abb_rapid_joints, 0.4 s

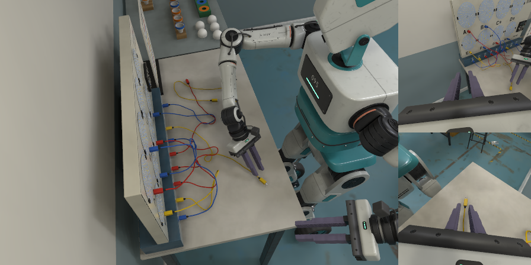R joints 92 13 -111 93 -57 46 -60, 347 108 50, -30 49 -82, 85 53 0, 24. L joints 117 130 -86 130 -68 63 -19, 354 432 306, 82 -30 -50, -34 -94 0, 24. Torso joints 342. Base. Camera 597 626 1087, -5 -59 -81, -98 18 -8
T_ROB_R: MoveAbsJ [91.9,12.5,-111.5,93.0,-57.1,46.0,-59.8], vmax, fine, tool0;
T_ROB_R: g_MoveTo 23.9;
T_ROB_L: MoveAbsJ [116.7,130.3,-85.8,130.4,-67.9,62.6,-19.1], vmax, fine, tool0;
T_ROB_L: g_MoveTo 23.9;
Set_torso [342.3];
Set_base [0.0,0.0,0.0];

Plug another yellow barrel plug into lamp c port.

T_ROB_R: MoveAbsJ [88.2,7.4,-112.4,88.8,-58.7,44.5,-60.4], vmax, fine, tool0;
